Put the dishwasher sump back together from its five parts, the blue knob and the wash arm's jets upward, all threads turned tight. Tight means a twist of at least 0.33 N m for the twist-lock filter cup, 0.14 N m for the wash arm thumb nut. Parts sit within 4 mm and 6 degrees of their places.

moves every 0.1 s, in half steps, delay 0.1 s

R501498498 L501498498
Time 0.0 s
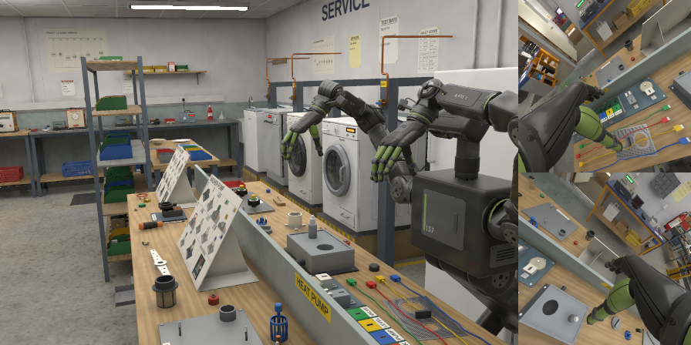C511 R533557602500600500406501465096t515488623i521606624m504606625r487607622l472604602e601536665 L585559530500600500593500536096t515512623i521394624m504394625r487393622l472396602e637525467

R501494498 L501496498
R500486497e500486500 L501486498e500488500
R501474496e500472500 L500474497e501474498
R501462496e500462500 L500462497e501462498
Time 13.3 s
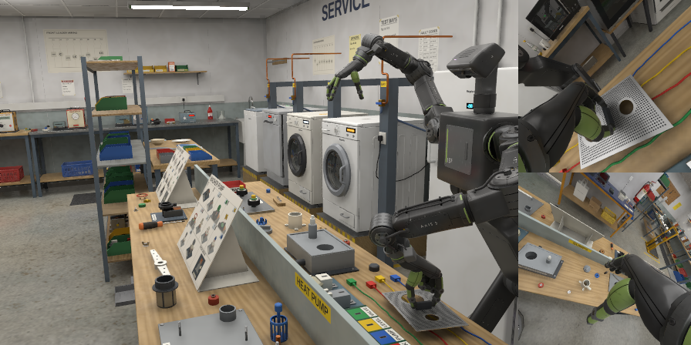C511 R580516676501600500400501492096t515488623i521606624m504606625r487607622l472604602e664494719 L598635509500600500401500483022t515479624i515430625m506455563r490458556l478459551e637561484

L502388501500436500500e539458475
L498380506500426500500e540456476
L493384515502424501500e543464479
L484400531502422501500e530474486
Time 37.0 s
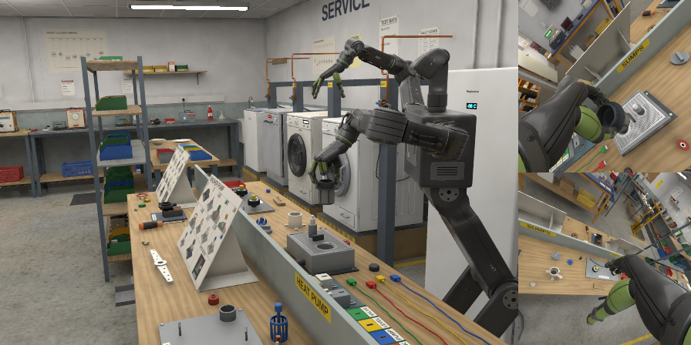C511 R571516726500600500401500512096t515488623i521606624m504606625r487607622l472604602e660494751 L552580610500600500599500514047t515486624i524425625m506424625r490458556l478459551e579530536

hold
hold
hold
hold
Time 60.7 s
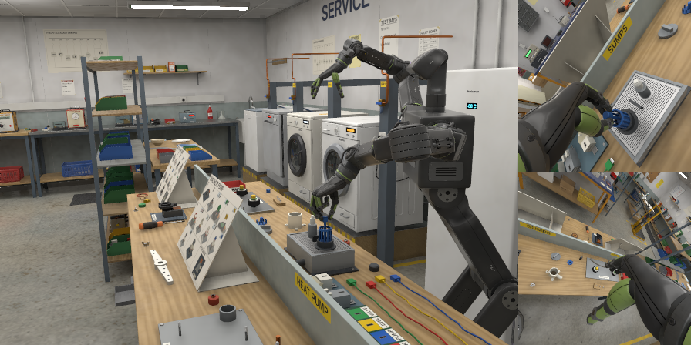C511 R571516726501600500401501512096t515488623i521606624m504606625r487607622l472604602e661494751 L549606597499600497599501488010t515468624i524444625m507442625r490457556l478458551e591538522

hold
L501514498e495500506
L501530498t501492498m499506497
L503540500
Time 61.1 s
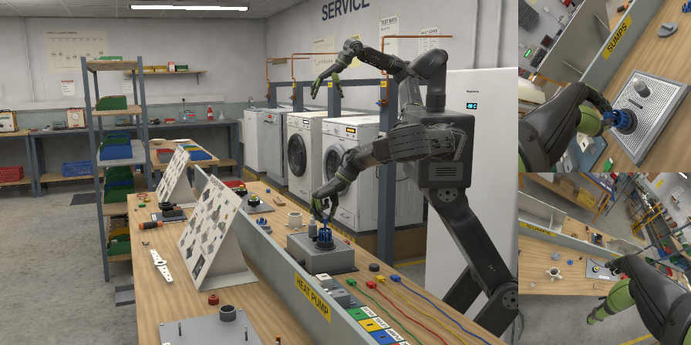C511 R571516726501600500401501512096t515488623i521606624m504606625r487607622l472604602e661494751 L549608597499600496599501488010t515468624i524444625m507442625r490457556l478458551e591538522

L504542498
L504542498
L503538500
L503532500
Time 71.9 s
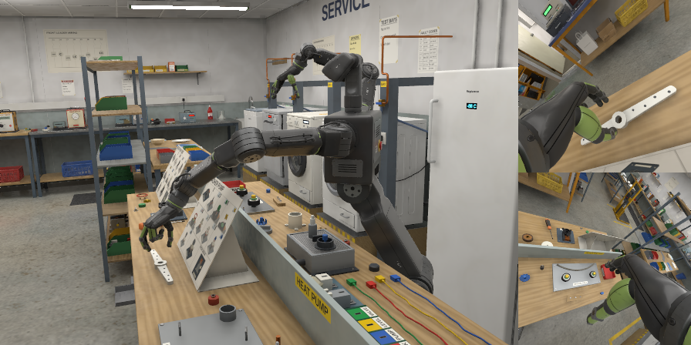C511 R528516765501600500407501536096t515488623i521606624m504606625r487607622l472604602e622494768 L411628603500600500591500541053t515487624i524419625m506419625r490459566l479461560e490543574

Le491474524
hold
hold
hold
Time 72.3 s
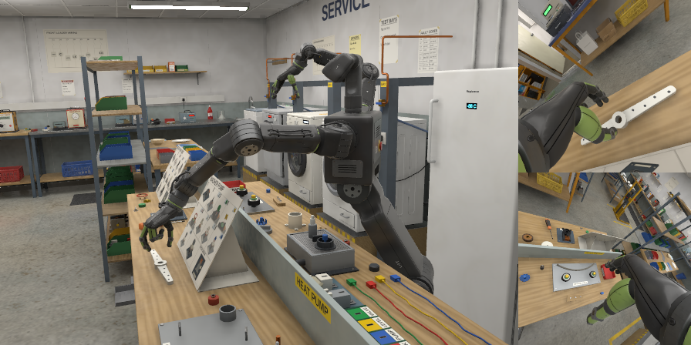C511 R528516765501600500407501536096t515488623i521606624m504606625r487607622l472604602e622494768 L411628603500600500591500541053t515487624i524419625m506419625r490459566l479461560e489538578

L503522497500498500500t500497500i500502500m500501500e498524499
L504546498t501490499i499505500m500504499r500500498l500500499e494546501
L504554498t500495500i500502500m500502500r500501500l500500499e495548503
L501546498502498501500t501488498i499506499m500506499r500500498l500500498e496544502
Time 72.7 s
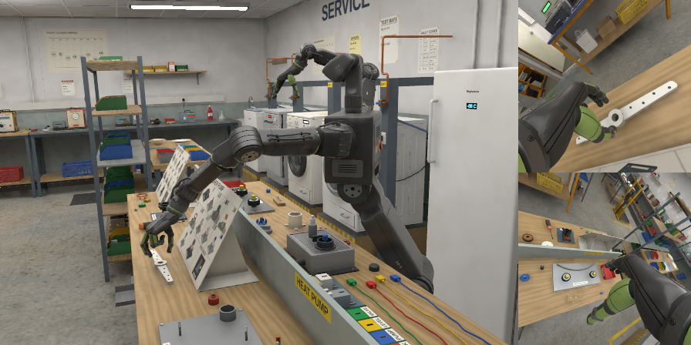C511 R528515765501600500407501536096t515488623i521606624m504606625r487607622l472604602e622494768 L411635603500600500591500542045t515482624i524422625m506421625r490459565l479461559e489543577

Re497502497 L503540500t499504500i500499500m500500501r500500501l500500501e499544502
L503532500500500500500t500498500i500504500m500504500e503536500
L501516498500502500500t499504501i501503501m500504501e500526500
L501506498500504500500t500502500e504514495
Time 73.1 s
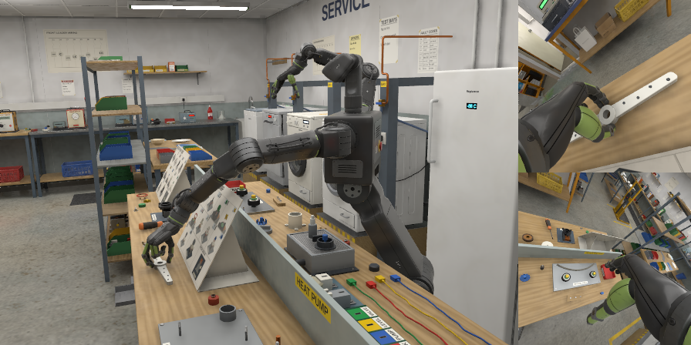C511 R528515765501600500407501536096t515488623i521606624m504606625r487607622l472604602e622494767 L411643602500600500591499542041t515480624i523424625m506424625r490460566l479461559e489552578

L503500500500502500500t500502500i500504500m500504500e505508494
L502496501502498501500i500505500m500505500e503506497
Li500506500m500505500e501508498
L503496500500502500500i500505500m500502500
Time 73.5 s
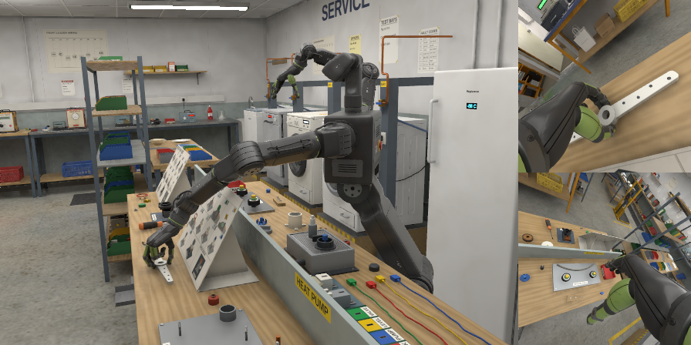C511 R528516765501600500407501536096t515488623i521606624m504606625r487607622l472604602e622494768 L411643602500600501591500542037t515482624i524430625m506430625r490460566l479461560e489554577

Lt500499500i500501500
L502498501499498502500t500490499i499503499m500503499r500500499l500500499
Lt501481497i499507498m500508497r500500497l501500497
L503496500500498500500t502477495i498510497m500510496
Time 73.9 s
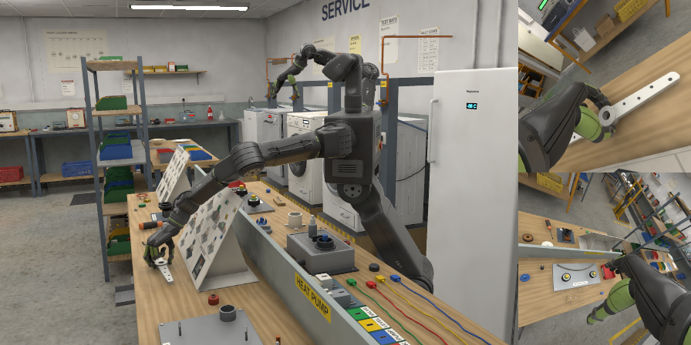C511 R528516765501600500407501536096t515488623i521606624m504606625r487607622l472604602e622494767 L411643603500600500591500542035t515482624i524432626m506431625r490460566l478461559e489554576

L501496498m500511496r500500497
Lt502478495i498512497m499512496r500500497l501500497
L502492501
L502470501r500500497
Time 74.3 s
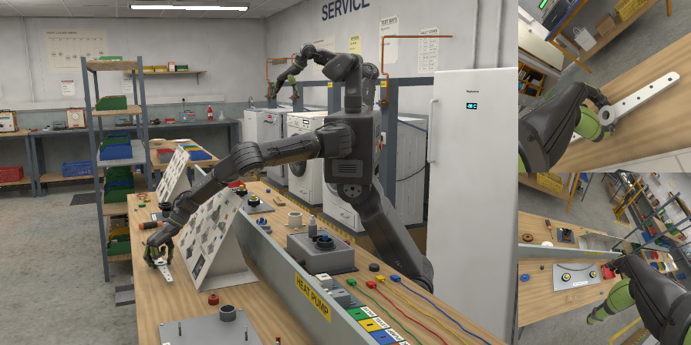C511 R528516765501600500407501536096t515488623i521606624m504606625r487607622l472604602e622494767 L411643602500600500590500543033t515480624i523432625m506432625r490460562l479461556e489554576

L503440500500504500500i499511497r500500497l500500498
L503408500500510500500t501481496i499509498m500509497l500500498
L502384501500516500500t502479495i499510497m500510496r500499497e523446462
L502372501500520500500t502478495i499511497m500511496l500499498e525444464
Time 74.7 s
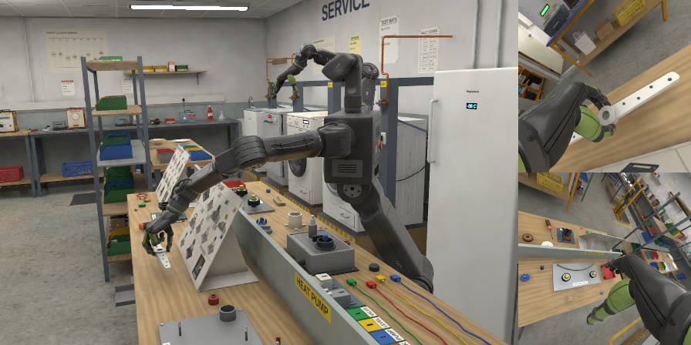C511 R528516765501600500407501536096t515488623i521606624m504606625r487607622l472604602e622494767 L411629602500600500592500538033t515480624i524432625m506432625r491460559l479461553e491549572

L503370500501520498500e524452468
L502370501501520498500r499499499e526456472
L500370503500520500500
L506372508500522500500r499499499l500499500
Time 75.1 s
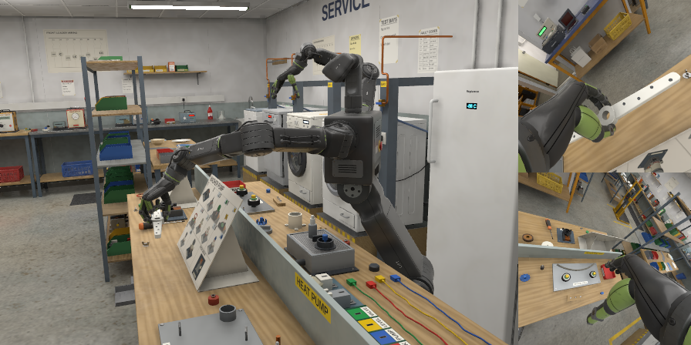C511 R528516765501600500407501536096t515488623i521606624m504606625r487607622l472604602e622494767 L411601602500600501597500524033t515480624i524433625m506432625r490459557l479460551e497538564

L514374517500522500500
L527380536500524500500
L542392553500526500500r500498499l500499499e511462499
L556416573501528498500
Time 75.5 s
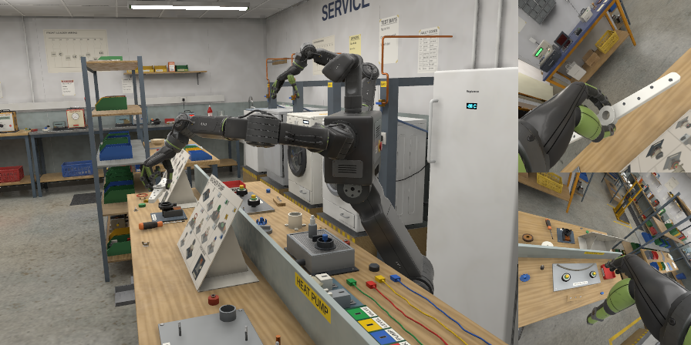C511 R528516765501600500407501536096t515488623i521606624m504606625r487607622l472604602e622494767 L416575608499600500600501506033t515480624i524433625m506432625r490458556l478459551e501532561

L566438589501526498500
L574464598498524499500
L578482601500522500500e496480515
L579494602501522498500e492478519
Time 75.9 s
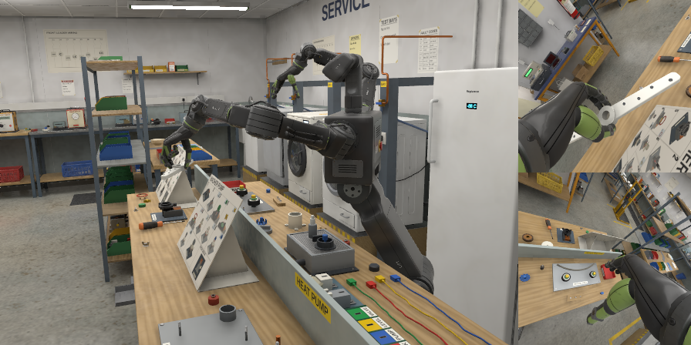C511 R528516765501600500407501536096t515488623i521606624m504606625r487607622l472604602e622494767 L430564626500600500599500487033t515480624i524433625m506432625r490457556l478458550e502526562

L580496601501520498500e488480524
L580496601500520500500e483478533
L574498595500518500500e482478537
L560496575501516498500e485480534
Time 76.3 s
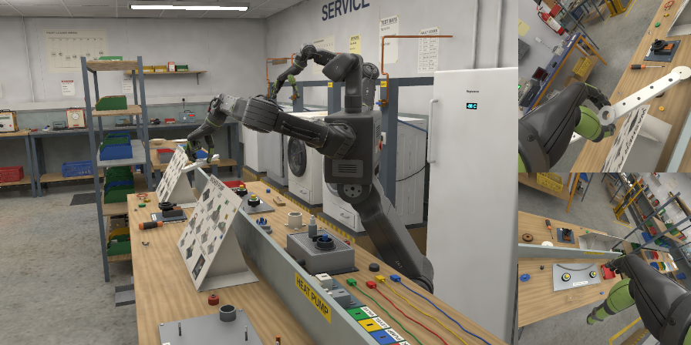C511 R528516765501600500407501536096t515488623i521606624m504606625r487607622l472604602e622494767 L448564647499600499596500472033t515480624i524433625m506432625r490457556l478458550e500521567

L543498551501512498500e490486525
L522496526
L508498506
hold
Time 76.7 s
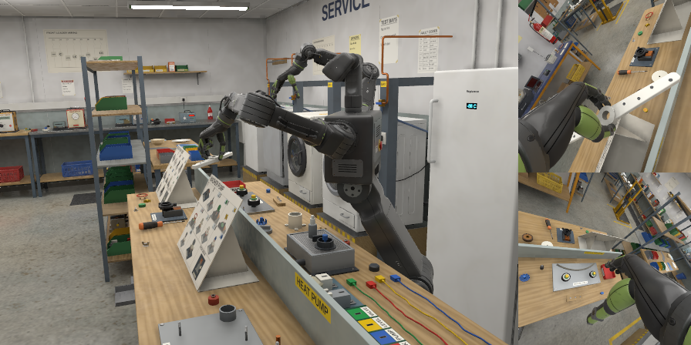C511 R528516766501600500407501536096t515488623i521606624m504606625r487607622l472604602e622494768 L455564657500600500594500466033t515480624i524433625m506432625r490457556l478458550e498518573

hold
hold
hold
B498499503
B494494511
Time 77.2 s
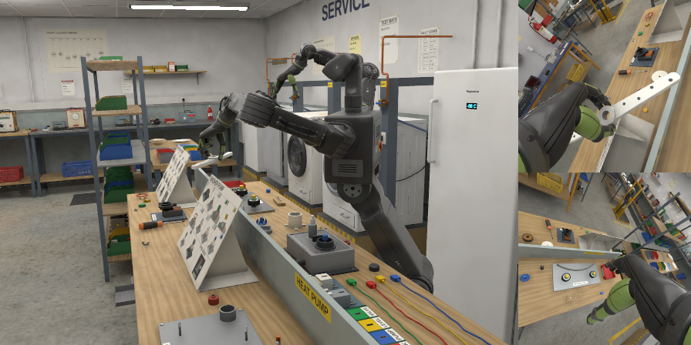C511 R528516765501600500407501536096t515488623i521606624m504606625r487607622l472604602e622494768 L455564657500600500594500466033t515480624i524433625m506432625r490457556l478458550e498518573

B487487524
B479480537
B473475548
B468469557
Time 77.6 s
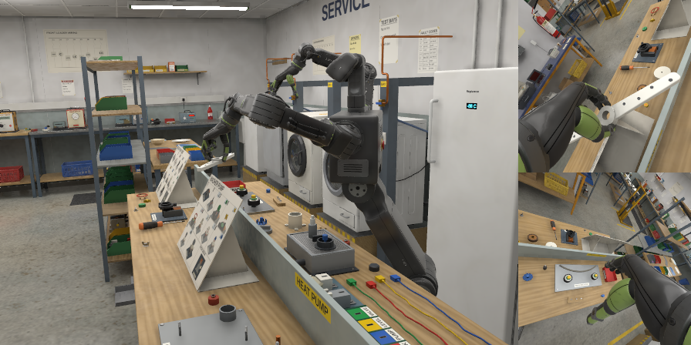C511 R527516763501600500405501530096t515488623i521606624m504606625r487607622l472604602e622494772 L461564650501600500596499472033t515480624i524433625m506432625r490457556l478458550e510518569

B464465566
B461461572
B459459575
B459458577
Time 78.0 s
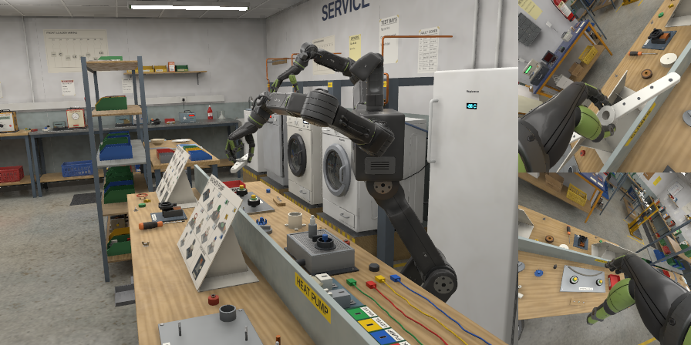C511 R529515759501600500401500511096t515488623i521606624m504606625r487607622l472604602e618494785 L485564635500600500600500491033t515480624i524433625m506432625r490457556l478458550e547518565

B459459576
B461461573
B463464568
B467467561
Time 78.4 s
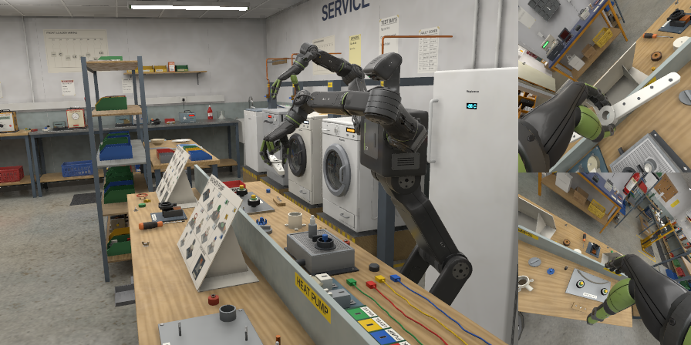C511 R530516754501600500401501489096t515488623i521606624m504606625r487607622l472604602e611494799 L515564624500600500599500513033t515480624i524433625m506432625r490457556l478458550e591518569

B471472552
B477478542
Lt502477495i498511497m500510497 B484485530
B491491517
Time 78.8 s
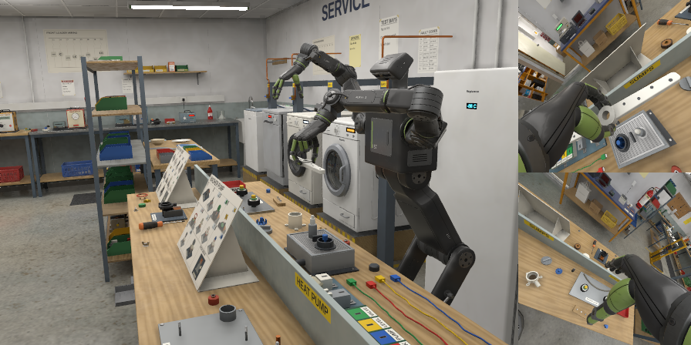C511 R531516752500600500404500473096t515488623i521606624m504606625r487607622l472604602e604494808 L538563621500600500596500529033t515480624i524433625m506432625r490457556l478458550e622518578

hold
hold
hold
hold
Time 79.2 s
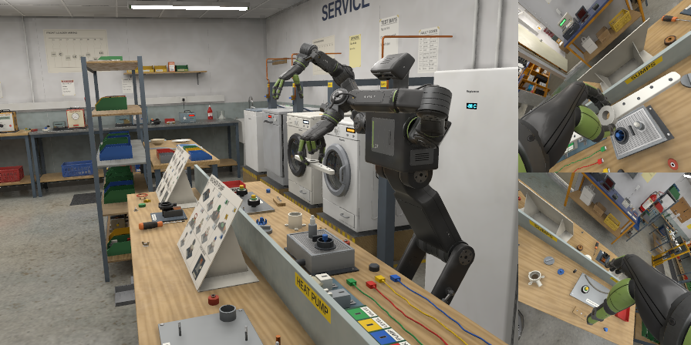C511 R531516750501600500405501470096t515488623i521606624m504606625r487607622l472604602e602494810 L542564620500600500595500532033t515480624i524433625m506432625r490457556l478458550e627518580

hold
hold
hold
hold
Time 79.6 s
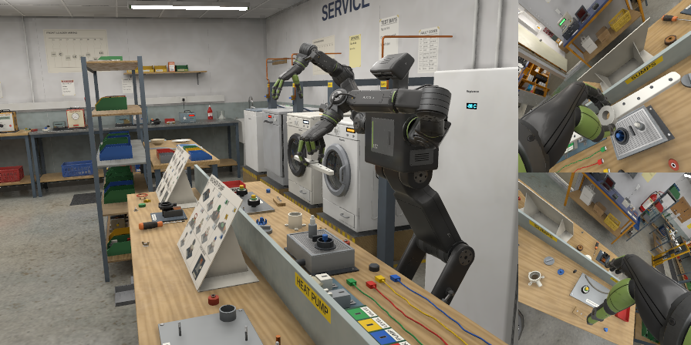C511 R531516750501600500405501470096t515488623i521606624m504606625r487607622l472604602e602494810 L542564620500600500595500532033t515480624i524433625m506432625r490457556l478458550e627518580

hold
hold
L503524500
L503554503
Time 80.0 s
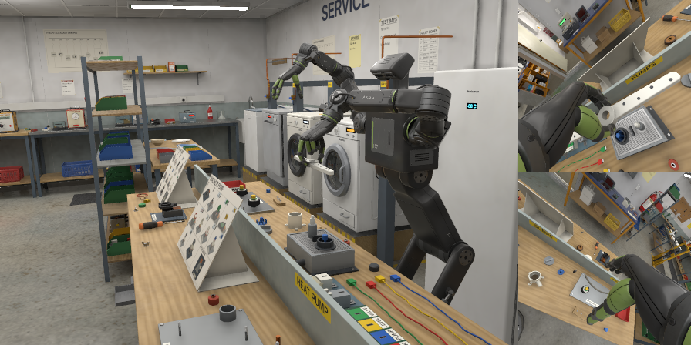C511 R531516750501600500405501470096t515488623i521606624m504606625r487607622l472604602e602494810 L541564620500600500595500532033t515480624i524433625m506432625r490457556l478458550e627518580

L503588503
L500608503e482538493
L500618503499500502500e477542496
L500612503e476542498
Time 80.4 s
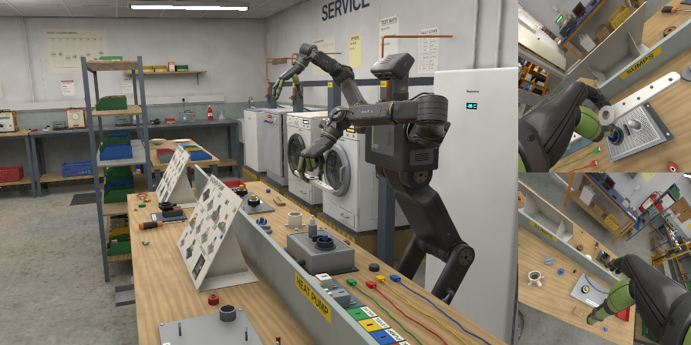C511 R531516750501600500405501470096t515488623i521606624m504606625r487607622l472604602e602494810 L541581620500600500595500532033t515480624i524433625m506432625r490457556l478458550e625525579

L503590503
L503562503500500500500
L504530501
Lt501484497i498508498m500508498
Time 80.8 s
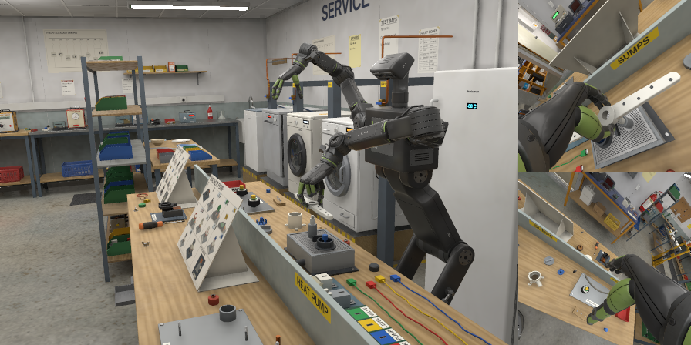C511 R531516750501600500405501470096t515488623i521606624m504606625r487607622l472604602e602494810 L541601621500600500595500532033t515480624i524433625m506432625r490457556l478458550e620532578

L503496500
hold
Li499508498
hold
L501498498
hold
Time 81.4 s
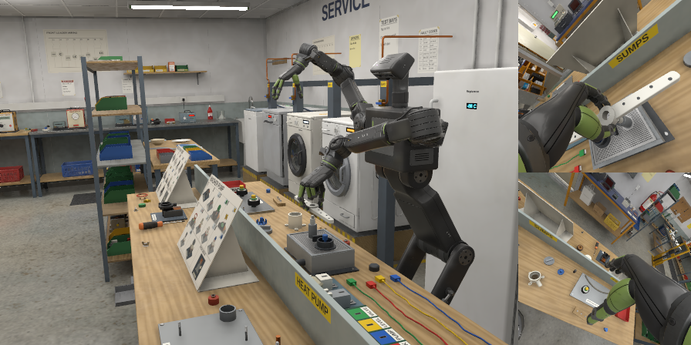C511 R531516750501600500405501470096t515488623i521606624m504606625r487607622l472604602e602494810 L541602620500600500595500532034t515481624i524432625m506432626r490457556l478458550e620533578

hold
hold
L503516503497502500500
L503532503
L503532503
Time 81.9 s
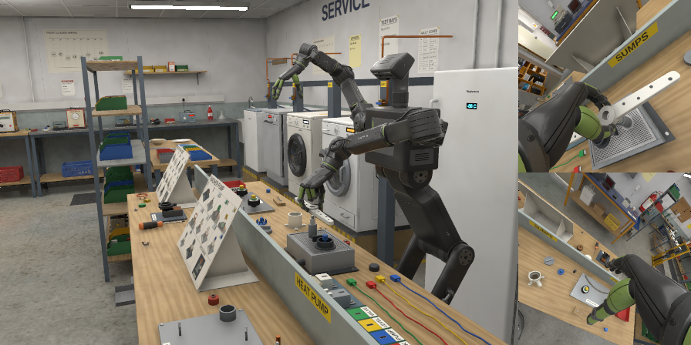C511 R531516750501600500405501470096t515488623i521606624m504606625r487607622l472604602e602494810 L541605621500600499595501532034t515481624i524432625m506432626r490457556l478458550e620534578

L503524500t502481496i499509498m500509497
L503522500t502479495m500510496
L503520500t502477494i498511497m500511496e492506504
L502512501i498511497
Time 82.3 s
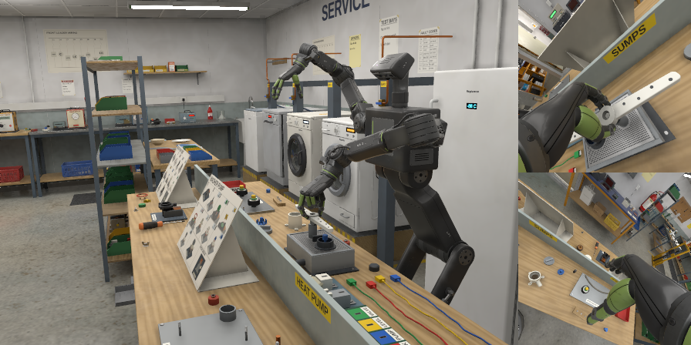C511 R531516750501600500405501470096t515488623i521606624m504606625r487607622l472604602e602494810 L541611621500600499595501532033t515480624i524432626m507432626r490457556l478458550e618537579

hold
hold
hold
L503506500
L503514500
